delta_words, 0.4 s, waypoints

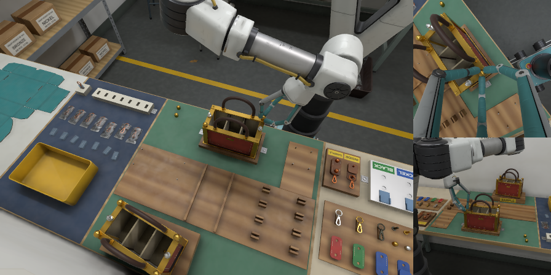R 170 602 440, -37 92 15, 93 37 4, 10, tips 0 -11 199, 10 4 198, -11 6 199. Base. Camera 740, -3 86 52, 100 4 0

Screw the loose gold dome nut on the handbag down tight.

R up 1 near 1 tipaway 0 close 10t500508497i494498499m509492496 B500500500
